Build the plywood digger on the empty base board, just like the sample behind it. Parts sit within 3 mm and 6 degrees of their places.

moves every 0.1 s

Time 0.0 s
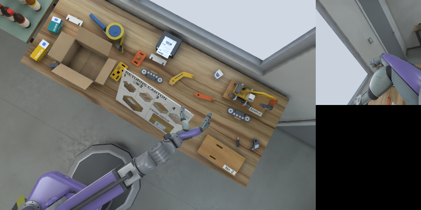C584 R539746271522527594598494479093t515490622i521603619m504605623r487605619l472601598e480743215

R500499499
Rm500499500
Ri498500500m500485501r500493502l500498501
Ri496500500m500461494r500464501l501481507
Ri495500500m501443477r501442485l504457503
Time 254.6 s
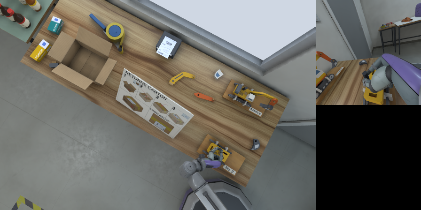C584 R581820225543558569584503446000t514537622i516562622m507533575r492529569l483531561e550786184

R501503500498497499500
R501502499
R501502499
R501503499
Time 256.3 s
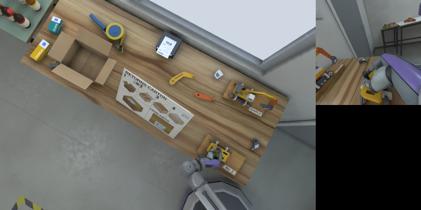C584 R581825225542559569585501448000t514537622i516563622m507533576r492529569l483531561e550791184

Rr500500501l501500500
Rt500499500i500501500r500500499l500500501
Rt500498500r500500499l500501500
Ri500502500l500501500
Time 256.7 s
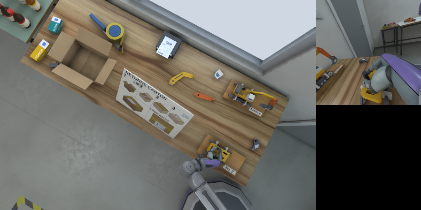C584 R581825225542559569585501448000t514535622i516564622m507533576r492529569l483531561e550791184

Rt500497500m500500502r500500501l500500502
Rt501495500i500503501m500501503r500501503l500500505
Rt501495500i499503501m499502505r499501506
Ri499501500m499503505r499501506l500500505
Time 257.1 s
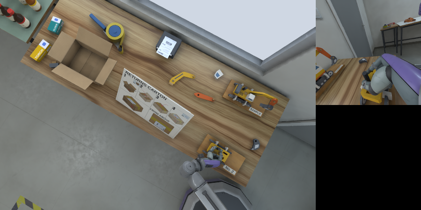C584 R581825225542559569585501448005t514530622i516567623m507534579r492530573l482531565e550791184

R500499498m500502507l500500504
R498496495i500499500m500501505r500501503l500500504
R495492491t501497500i500502500l500501502
R494489488500499501500t501494500i500506500m500501501l500501502
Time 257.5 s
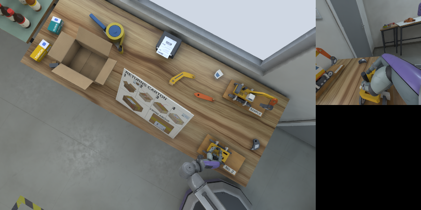C584 R580824224541559569585501448008t515528622i515567623m506536586r491531578l482531569e549790182

R493487487499498502500t500491500i500509500l500501502
R493486488496495504500t500489500i500511500
R494484490492491507500t500489500i500511500
R496482493488487510500t500488500i500511500
